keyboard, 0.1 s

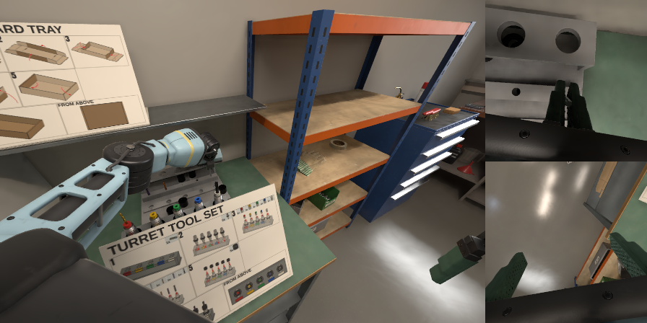R 361 301 86, -1 100 0, -87 -1 50, 110. L -163 517 673, -14 88 44, 95 -1 32, 5. Base. Camera 604, 0 58 81, 100 0 0

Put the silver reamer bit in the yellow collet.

L> a1 r6 s5 i1 x5
